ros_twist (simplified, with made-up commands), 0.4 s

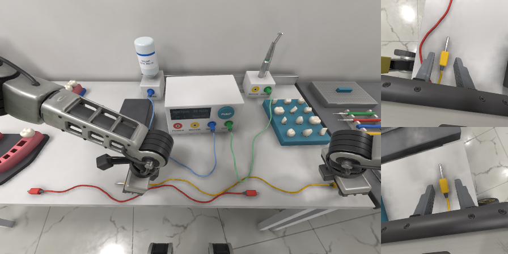R 287 -425 23, -2 -50 -87, -100 4 0, 40. L 292 174 24, 1 50 -87, 100 -2 0, 38. Base. Head 0 50. Camera 117 0 482, 64 0 -77, 0 -100 0

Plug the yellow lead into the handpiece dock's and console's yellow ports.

right_twist: {linear: {x: 0.001, y: 0.000, z: -0.013}, angular: {x: 0.00, y: -0.02, z: 0.00}}
right_gripper: {position: 0.040}
left_twist: {linear: {x: 0.000, y: 0.000, z: -0.012}, angular: {x: 0.00, y: 0.00, z: 0.00}}
left_gripper: {position: 0.038}
cmd_vel: {linear: {x: 0.000, y: 0.000}, angular: {z: 0.000}}
head: {pan: 0.00, tilt: 0.00}
